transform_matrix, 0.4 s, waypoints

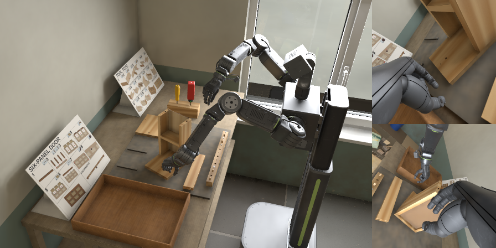R 479 53 1141, 18 7 -98, 35 93 13, 22, tips 12 22 105, 20 57 105, 5 56 105, -9 33 55, -18 32 50. L 577 368 922, 0 0 -100, -87 49 -1, 9, tips 13 -24 104, 13 -54 105, 5 -36 62, -8 -33 55, -18 -33 50. Base. Camera 176 1598 2134, 21 -78 -58, -96 -27 2
right matrix: -0.919 0.350 0.180 0.479 0.366 0.928 0.065 0.053 -0.145 0.126 -0.981 1.141; gripper: 0.022; thumb: 0.012 0.022 0.105; index: 0.020 0.057 0.105; middle: 0.005 0.056 0.105; ring: -0.009 0.033 0.055; little: -0.018 0.032 0.050
left matrix: -0.488 -0.873 0.005 0.577 -0.873 0.488 -0.002 0.368 -0.001 -0.005 -1.000 0.922; gripper: 0.009; thumb: 0.013 -0.024 0.104; index: 0.013 -0.054 0.105; middle: 0.005 -0.036 0.062; ring: -0.008 -0.033 0.055; little: -0.018 -0.033 0.050
base: 0.000 0.000 0.000

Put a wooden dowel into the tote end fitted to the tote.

right matrix: -0.919 0.350 0.180 0.479 0.367 0.928 0.065 0.053 -0.144 0.126 -0.982 1.141; thumb: 0.012 0.023 0.104
left matrix: -0.432 -0.902 0.005 0.411 -0.902 0.432 0.000 0.311 -0.002 -0.004 -1.000 0.921; gripper: 0.011; thumb: 0.013 -0.022 0.104; index: 0.013 -0.056 0.105; middle: 0.005 -0.037 0.063; ring: -0.009 -0.033 0.056; little: -0.018 -0.032 0.050
